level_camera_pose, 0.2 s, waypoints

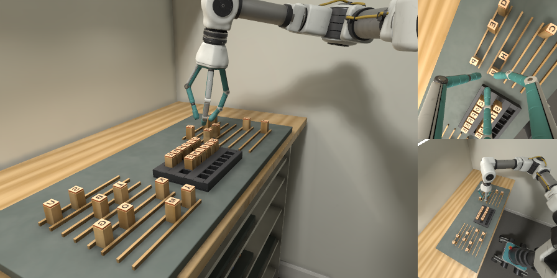R -16 242 782, -14 98 10, 86 17 -48, 32, tips 0 -22 200, 19 11 200, -20 11 200. Base. Camera 339, 0 36 93, 100 1 0
R496560446486598510586517452032t500500500i500500500m500500500 B500500500

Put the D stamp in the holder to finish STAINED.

R498560460493599515547517413032m501500500
